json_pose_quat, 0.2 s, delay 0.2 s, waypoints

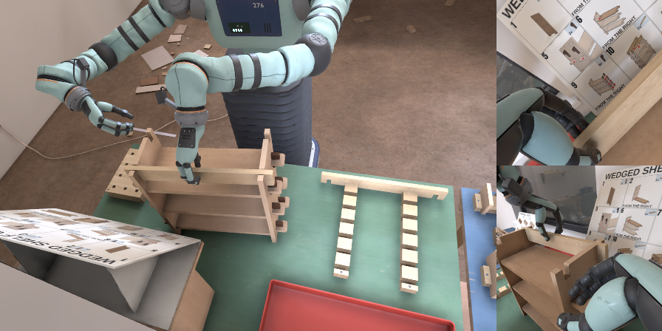R 527 -219 1129, -34 71 -62, 90 43 0, 20, tips 13 23 104, 18 55 105, 3 56 105. L 647 4 1125, -2 -1 -100, -100 -7 2, 22, tips 13 -22 105, 18 -56 106, 3 -56 105. Base. Camera 991 298 1692, -53 -26 -81, -23 96 -15
{"right": {"position": [0.527, -0.219, 1.129], "rotation": [0.370, -0.481, -0.759, -0.235], "gripper": 0.020, "thumb": [0.013, 0.023, 0.104], "index": [0.018, 0.055, 0.105], "middle": [0.003, 0.056, 0.105]}, "left": {"position": [0.647, 0.004, 1.125], "rotation": [0.011, 0.731, -0.682, -0.001], "gripper": 0.022, "thumb": [0.013, -0.022, 0.105], "index": [0.018, -0.056, 0.106], "middle": [0.003, -0.056, 0.105]}, "base": [0.000, 0.000, 0.000]}

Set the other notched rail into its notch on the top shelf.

{"right": {"rotation": [0.369, -0.482, -0.759, -0.234], "index": [0.017, 0.056, 0.105]}, "left": {"position": [0.620, 0.064, 1.171], "rotation": [0.010, 0.731, -0.682, -0.002], "gripper": 0.020, "thumb": [0.013, -0.023, 0.105]}, "base": [0.000, -0.001, -0.001]}
